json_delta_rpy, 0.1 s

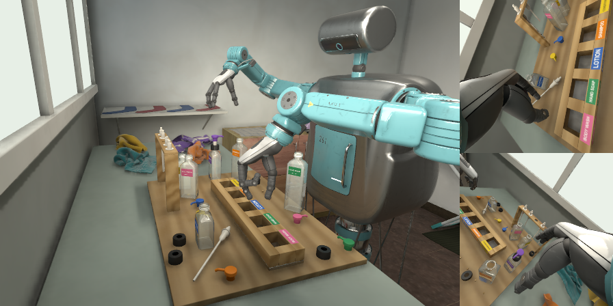R 390 -346 313, -6 20 -98, 95 31 0, 96, tips 15 -12 123, 24 105 124, 6 106 125. L 475 172 163, -2 24 -97, -82 55 15, 16, tips 15 -24 125, 15 -67 126, 6 -43 74. Base. Camera 749 745 447, -32 -90 -28, -94 33 2

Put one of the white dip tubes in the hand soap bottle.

{"left": {"position": {"x": 7.1, "y": -16.1, "z": -14.1}, "rotation": {"roll": 2.2, "pitch": -0.4, "yaw": -1.6}, "grip": 0.11, "thumb": {"thumb_x": 0.1, "thumb_y": 5.9, "thumb_z": 2.0}, "index": {"index_x": -0.9, "index_y": -9.2, "index_z": 3.0}, "middle": {"middle_x": 0.0, "middle_y": -1.0, "middle_z": 1.0}}}
